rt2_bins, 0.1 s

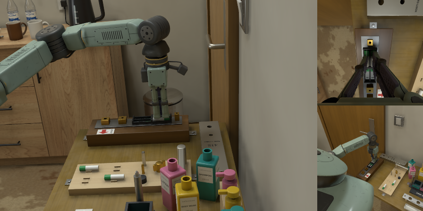R 743 46 77, 1 0 -100, -24 -97 0, 13. Base. Camera 550 -1076 610, 15 90 -41, 98 -20 -8

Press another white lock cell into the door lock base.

0 128 128 133 128 128 128 227 128 128 128
